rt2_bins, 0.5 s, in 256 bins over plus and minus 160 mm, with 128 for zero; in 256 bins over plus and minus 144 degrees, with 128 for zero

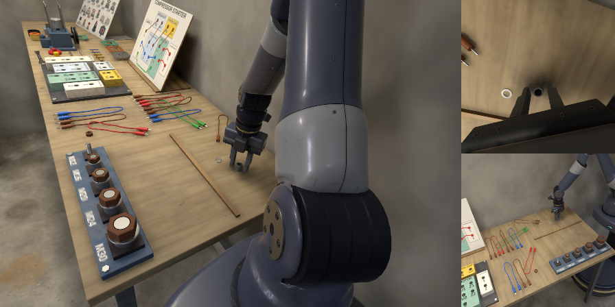R 389 -224 19, 1 0 -100, -90 -43 -1, 34. Base. Camera 14 225 483, 55 -59 -59, -65 -75 15

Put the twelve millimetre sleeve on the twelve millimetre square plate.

0 128 128 127 128 128 128 255 128 128 128
